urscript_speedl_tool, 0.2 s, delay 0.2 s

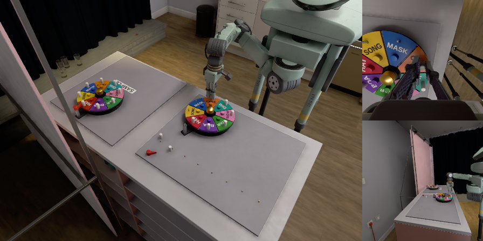R 140 769 913, 0 100 0, 54 0 84, 11. Base. Camera 855, -1 72 69, 100 1 0

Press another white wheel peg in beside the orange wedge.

speedl(in_tool([0.000, 0.002, 0.037, 0.00, 0.00, 0.00]), a=5)
rq_move(255)
set_base([0.000, 0.000, 0.00])
